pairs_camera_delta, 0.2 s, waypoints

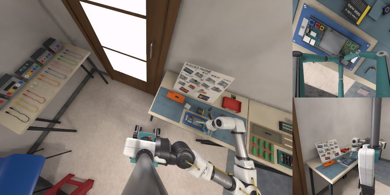R 507 269 896, 2 36 93, 91 37 -16, 16, tips 0 -12 166, 15 7 167, -13 6 167. Base. Camera 952, -1 -36 -93

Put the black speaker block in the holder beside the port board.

position x=-1 y=+1 z=+3 rotation rx=+0.0 ry=-0.3 rz=+0.2 grip=-15 thumb thumb_x=+0 thumb_y=+0 thumb_z=+0 index index_x=-4 index_y=-1 index_z=-2 middle middle_x=+3 middle_y=-1 middle_z=-2 | base forward=+0 left=+0 turn_left=+0.0
